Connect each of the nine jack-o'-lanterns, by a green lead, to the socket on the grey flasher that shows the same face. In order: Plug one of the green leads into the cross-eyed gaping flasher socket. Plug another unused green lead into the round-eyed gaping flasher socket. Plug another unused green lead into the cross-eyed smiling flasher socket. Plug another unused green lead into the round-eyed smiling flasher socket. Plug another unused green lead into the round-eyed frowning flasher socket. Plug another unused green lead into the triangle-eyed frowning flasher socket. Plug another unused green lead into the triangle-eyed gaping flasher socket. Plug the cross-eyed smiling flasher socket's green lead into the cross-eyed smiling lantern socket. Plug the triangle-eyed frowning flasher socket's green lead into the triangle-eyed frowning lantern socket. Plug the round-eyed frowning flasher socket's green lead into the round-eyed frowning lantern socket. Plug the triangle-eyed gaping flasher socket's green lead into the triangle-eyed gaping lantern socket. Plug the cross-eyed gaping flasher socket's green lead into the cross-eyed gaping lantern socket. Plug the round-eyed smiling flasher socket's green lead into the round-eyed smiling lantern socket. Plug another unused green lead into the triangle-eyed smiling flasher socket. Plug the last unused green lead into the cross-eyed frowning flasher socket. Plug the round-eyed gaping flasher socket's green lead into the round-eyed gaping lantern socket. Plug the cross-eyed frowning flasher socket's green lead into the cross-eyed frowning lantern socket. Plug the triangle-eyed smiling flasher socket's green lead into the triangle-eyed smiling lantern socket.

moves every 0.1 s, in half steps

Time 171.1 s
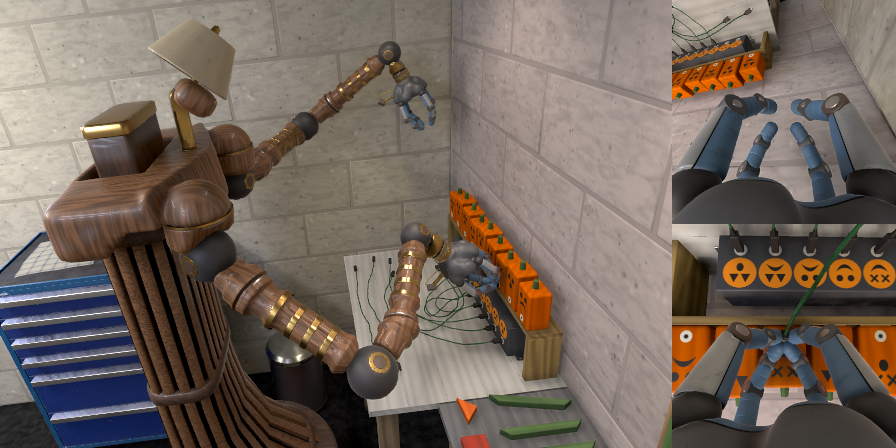C526 R593696538578562506539444574003t500484676i517503676m503507671r493497671e499679441 L574618692542590491451531581034t500527679i527500678m500473679r473500679e459614707

Rt499515491
R505500496
R499498496
R495498498
R490498497
hold
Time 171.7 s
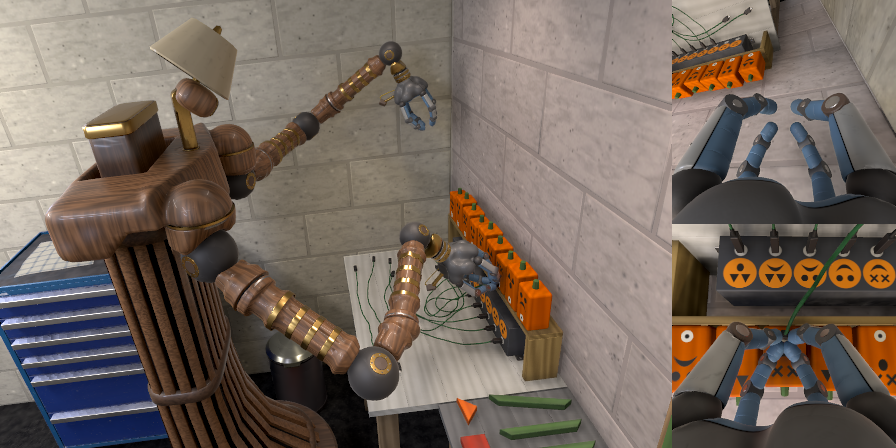C526 R592696538578562506539444573003t500484676i517503677m503507671r493497671e499680441 L575618692542590491451531581034t500527679i527500678m500473679r473500679e459614707

Rt499514492i479489487m497490493r510503493
Rt499516491i476489485m497487491r513503491
Rt499517490
Rt499513492i481496489m498490493r510502493
R497498499t500504498i494497497m499497498r503501498
R499498498t500499500i500499500m500501500r499500500
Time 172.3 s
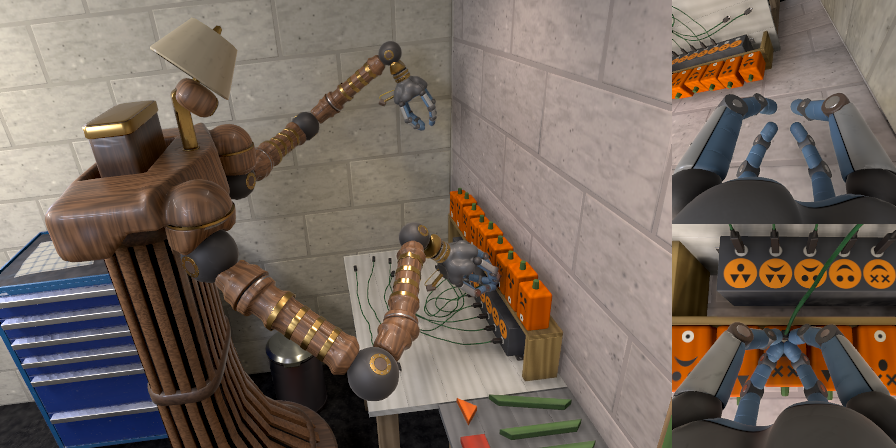C526 R592695538579562506539444573004t500484677i518504677m503508671r492497672e498680441 L574618692542590491451531581034t500527679i527500678m500473679r473500679e459614707

Rt500498500i501499500m500501500r499500500
Rt500498500i501499500m500501500r498500500
R495496498t500498499i502499499m500502499
R493492499t500495499i505498499m499507501r493501501
R487484499t500492501i507497500m498511504r489502504
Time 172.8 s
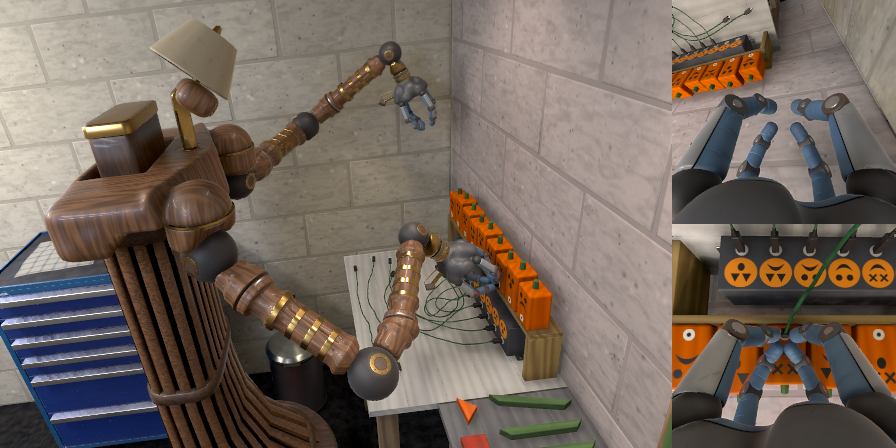C526 R592694538579562506539444573015t500478676i522503677m503513672r487497672e498680441 L574618692542590491451531581034t500527679i527500678m500473679r473500679e459614707

R478474500t500494502i506497501m498513506r487502505
R464468506500498500500i503498502m498511505r489502505e507488497
R448468514500494500500t500499501m499507503e505488496
R432478529500484500500i500499501m499504502r496501502e498498494
R423490546500474500500m500503501e493506492
